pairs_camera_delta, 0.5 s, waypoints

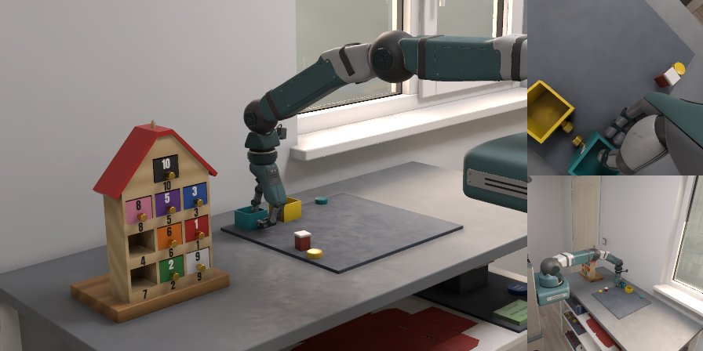R -9 89 1958, -36 66 65, 53 72 -44, 19, tips 15 30 124, 21 64 126, 5 63 125. Base. Camera 638, -3 -97 -26

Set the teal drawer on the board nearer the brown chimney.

position x=+0 y=+0 z=+0 rotation rx=+0.1 ry=+0.0 rz=+0.1 grip=-13 thumb thumb_x=+0 thumb_y=+7 thumb_z=+0 index index_x=+0 index_y=-9 index_z=+0 middle middle_x=+0 middle_y=-7 middle_z=+1 | base forward=+0 left=+0 turn_left=+0.0
